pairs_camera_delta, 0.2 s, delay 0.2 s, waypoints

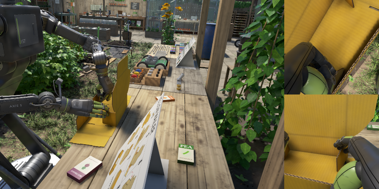R -221 79 1008, 31 42 85, 95 -15 -27, 96, tips 16 -20 119, 21 113 119, 8 114 121, -12 114 118, -28 111 98. L -220 31 1155, -40 76 52, -77 -58 27, 0, tips 21 -44 80, 17 -49 124, 6 -44 74, -10 -40 66, -23 -39 60. Base. Camera 514, 5 -93 -37

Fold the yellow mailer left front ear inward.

R: position x=-6 y=+11 z=+9 rotation rx=+0.8 ry=-2.2 rz=+2.7 thumb thumb_x=+0 thumb_y=-1 thumb_z=+0 index index_x=+0 index_y=+0 index_z=+0 middle middle_x=-16 middle_y=-26 middle_z=+2 ring ring_x=+13 ring_y=+1 ring_z=-2 little little_x=+0 little_y=+1 little_z=-1 | L: position x=-1 y=+0 z=+0 rotation rx=+0.1 ry=+0.0 rz=+0.2 grip=+1 thumb thumb_x=+1 thumb_y=+0 thumb_z=+0 index index_x=+0 index_y=+2 index_z=+0 ring ring_x=+0 ring_y=+0 ring_z=+0 little little_x=+0 little_y=+0 little_z=+0 | base forward=+0 left=+0 turn_left=+0.0
